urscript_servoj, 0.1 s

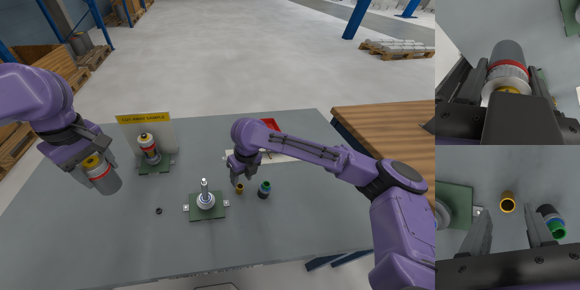R joints 77 43 105 113 -54 -122 -91, 450 -129 85, 0 0 -100, 36 -93 0, 47. L joints 156 56 45 118 -21 -107 134, 408 242 247, 0 0 -100, 79 -61 0, 55. Torso joints 736. Base. Head -7 46. Camera 131 -9 594, 69 -8 -72, -12 -99 0
servoj([1.3429, 0.7552, 1.8255, 1.9656, -0.9494, -2.1372, -1.5889]) # right
rq_move(128) # right
servoj([2.7170, 0.9706, 0.7880, 2.0583, -0.3691, -1.8733, 2.3454]) # left
rq_move(105) # left
set_torso([0.736])
set_base([0.000, 0.000, 0.0000])
set_head([-0.1197, 0.8009])

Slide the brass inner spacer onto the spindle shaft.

servoj([1.3066, 0.7597, 1.8202, 1.9728, -1.0078, -2.1023, -1.6107]) # right
servoj([2.7219, 0.9699, 0.7888, 2.0580, -0.3628, -1.8780, 2.3481]) # left
rq_move(133) # left
set_base([0.000, 0.000, -0.0003])
